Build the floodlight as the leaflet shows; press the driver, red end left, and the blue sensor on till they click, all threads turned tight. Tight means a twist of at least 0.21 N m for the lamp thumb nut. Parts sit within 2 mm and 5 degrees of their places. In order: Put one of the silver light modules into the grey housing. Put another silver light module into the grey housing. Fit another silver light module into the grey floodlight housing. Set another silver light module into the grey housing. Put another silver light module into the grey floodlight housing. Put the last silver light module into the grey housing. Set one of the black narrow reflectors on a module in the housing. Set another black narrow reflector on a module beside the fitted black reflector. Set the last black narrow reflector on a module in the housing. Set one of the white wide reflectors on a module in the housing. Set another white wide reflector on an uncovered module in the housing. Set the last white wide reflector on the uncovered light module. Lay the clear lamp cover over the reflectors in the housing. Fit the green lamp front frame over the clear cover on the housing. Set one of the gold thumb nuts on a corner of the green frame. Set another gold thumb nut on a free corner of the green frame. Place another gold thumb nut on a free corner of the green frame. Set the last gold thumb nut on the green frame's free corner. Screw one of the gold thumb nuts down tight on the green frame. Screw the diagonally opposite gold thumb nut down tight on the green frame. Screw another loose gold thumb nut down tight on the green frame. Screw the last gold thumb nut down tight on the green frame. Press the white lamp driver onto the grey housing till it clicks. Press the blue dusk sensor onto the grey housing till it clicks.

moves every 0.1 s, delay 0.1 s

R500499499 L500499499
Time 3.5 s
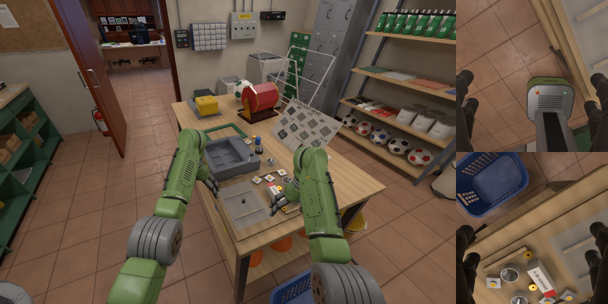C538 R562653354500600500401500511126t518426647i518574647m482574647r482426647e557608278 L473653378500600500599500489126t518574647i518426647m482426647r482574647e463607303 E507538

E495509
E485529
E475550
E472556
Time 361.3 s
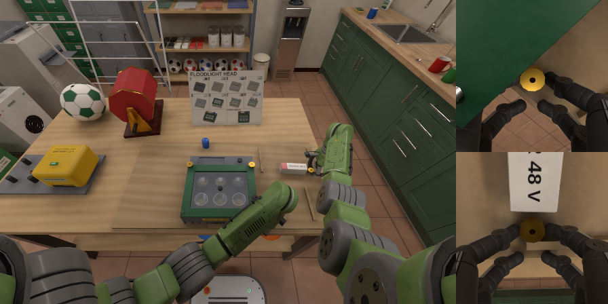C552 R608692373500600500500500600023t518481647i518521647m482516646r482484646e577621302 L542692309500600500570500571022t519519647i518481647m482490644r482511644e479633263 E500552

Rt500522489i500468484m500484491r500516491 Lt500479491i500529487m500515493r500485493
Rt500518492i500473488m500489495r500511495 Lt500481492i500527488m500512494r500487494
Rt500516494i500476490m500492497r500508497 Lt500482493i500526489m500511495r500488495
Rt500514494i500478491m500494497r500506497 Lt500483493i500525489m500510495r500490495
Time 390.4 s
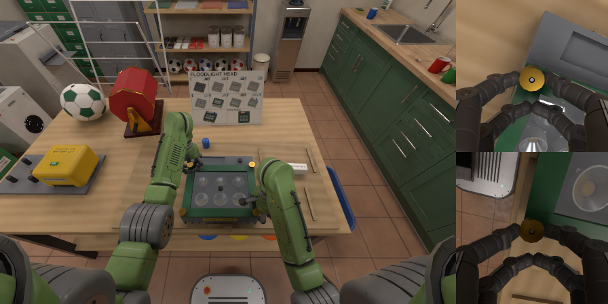C552 R533669314500600500484500599022t519482646i518519646m482507642r482495642e553634244 L463669360500600500597500523022t519518647i518480646m482493642r482507642e457614284 E500552

R499499495500524500500t500501500i500500501m500499500r500501500 L495499500500524501500t500501500i500501500m500500501r500500501
R500499498500507500500t500499500i500501500m500501500r500499500 L498499500500507500500i500499500m500499500r500501500
R500500500t500498500i500501500m500502500r500498500 Lt500501500i500498500m500498500r500502500
Rt500498500i500501500m500502500r500498500 Lt500501500i500497500m500497500r500503500
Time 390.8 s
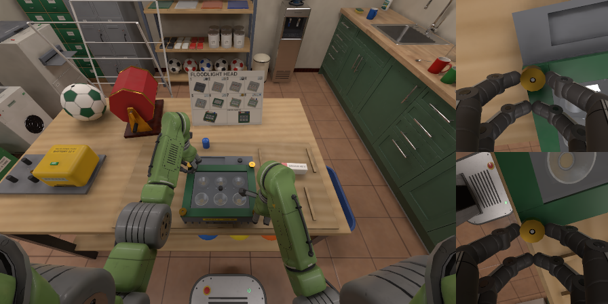C552 R533669312500600500528500596025t519481647i518521647m482508643r482494642e553634243 L461669361500600500598500480025t519520647i518480646m482493643r482508643e456612284 E500552

Rt500498500i500502500m500503500r500497500 Lt500502500i500497500m500497500r500503500
Rt500495499i500505500m500510502r500488502e500501501 Lt500505499i500495500m500490502r500510502e500496500
Ri500503500m500512503r500486503 Lt500504499i500497500m500488503r500512503
Rt500498500m500511503r500487503 Lt500502499i500499500m500489503r500511503
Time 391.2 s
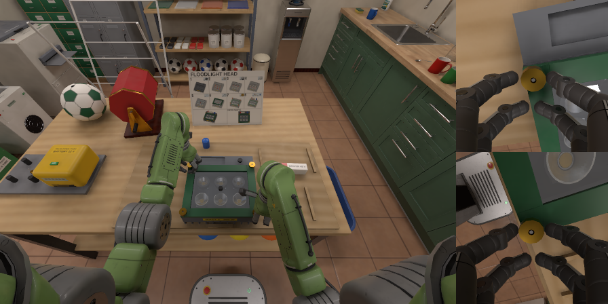C552 R533669312500600500529500596029t519478647i518523647m482511643r482491642e553635243 L461669361500600500598500480030t519523647i518477646m482490643r482511643e456611283 E500552

Rm500507502r500492502 Lm500492502r500507502
R500499501500487500500 L503499499500487500500t500499500r500504501
R501499504500463500500m500502501r500498501 L506499498500463500500
R500498507500445500500 L509499499500445500500
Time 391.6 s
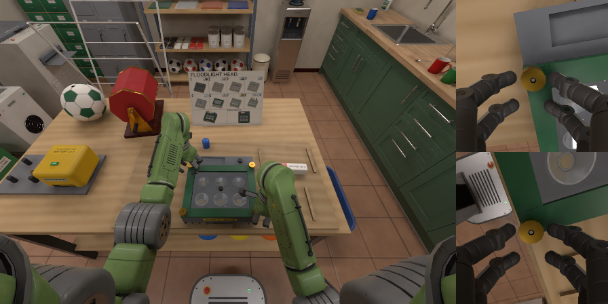C552 R533669312500600500522500597035t519475647i518525647m482523646r482477646e553635243 L461669360500600500599500486035t519526646i518475646m482477646r482523646e456611283 E500552

R499499508500439500500 L509498501500439500500r500501500
R496499508500439500500r500499500 L508499504500439500500
R494500507501439500500 L507499506500439500500
R493500505501439500500 L506499507500439500500
